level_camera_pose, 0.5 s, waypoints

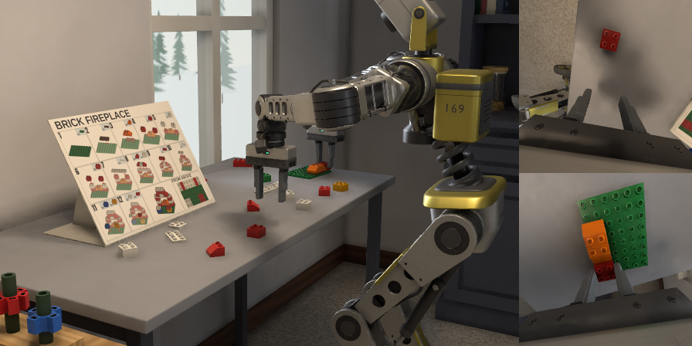R 209 447 2130, 0 100 0, -79 0 61, 30. L 27 406 1560, 0 100 0, -87 0 49, 50. Base. Camera 479, 0 22 98, 100 0 0
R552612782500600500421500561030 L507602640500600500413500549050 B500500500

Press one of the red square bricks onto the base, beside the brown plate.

R552613782500600500421500561021 L506602640500600500413500549050
